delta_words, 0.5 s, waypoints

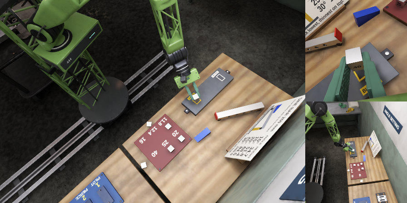R 96 851 415, 37 63 -68, -93 19 -33, 23. Base. Camera 931, -13 89 43, 99 14 0

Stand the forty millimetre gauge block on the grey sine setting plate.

R right 5 down 1 away 7 tipnear 4 ccw 11 tipleft 7 close 12 B500500500
